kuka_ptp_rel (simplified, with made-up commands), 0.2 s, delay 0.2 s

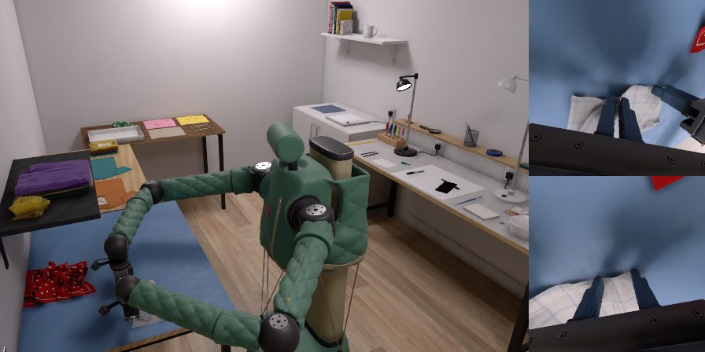R joints 83 24 -84 94 83 -93 69, 798 26 14, 2 0 -100, 0 -100 0, 40. L joints 81 52 -83 102 106 -66 46, 791 174 38, 2 -54 -84, 0 -84 54, 8. Torso joints 470. Base. Camera 838 1439 1065, -38 -84 -40, -91 41 0

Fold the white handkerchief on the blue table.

R: PTP_REL {A1 -0.11, A2 -0.39, A3 0.15, A4 -0.17, A5 -0.11, A6 0.23, A7 0.22}
R: GRIP(20.8)
L: GRIP(7.1)
